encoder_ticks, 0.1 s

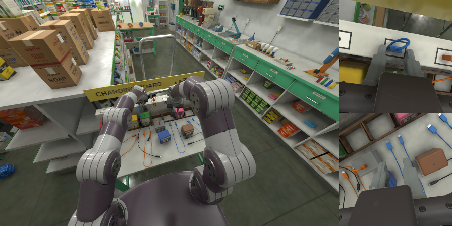R joints -1 4 36 89 -11 32 27, 507 -205 229, 33 -10 -94, -30 -96 0, 26. L joints -20 55 17 41 -17 40 30, 699 -1 172, 52 0 -86, 1 -100 0, 31. Torso joints 701. Base. Camera 19 -23 775, 64 -19 -75, -29 -96 0
2036,2090,2458,3061,1919,2416,2354,26,1820,2671,2237,2510,1860,2500,2395,31,701,0,0,2048

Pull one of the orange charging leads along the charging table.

2013,2086,2460,3064,1902,2415,2371,26,1820,2662,2239,2516,1861,2501,2394,31,701,0,0,2048
